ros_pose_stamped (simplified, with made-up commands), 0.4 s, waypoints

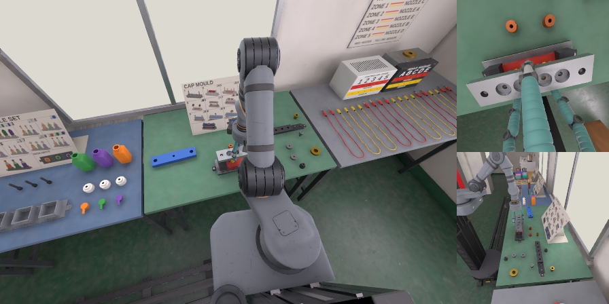R 493 28 125, -1 0 -100, 60 -80 0, 82. Base. Head -8 57. Camera 10 159 893, 54 -7 -84, -13 -99 0
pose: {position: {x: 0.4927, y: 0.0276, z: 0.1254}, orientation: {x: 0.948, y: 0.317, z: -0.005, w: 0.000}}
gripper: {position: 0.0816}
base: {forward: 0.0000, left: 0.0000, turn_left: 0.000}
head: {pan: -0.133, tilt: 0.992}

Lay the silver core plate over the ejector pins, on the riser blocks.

pose: {position: {x: 0.4927, y: 0.0276, z: 0.1170}, orientation: {x: 0.948, y: 0.318, z: -0.003, w: 0.000}}
gripper: {position: 0.0703}
base: {forward: 0.0000, left: 0.0001, turn_left: 0.000}
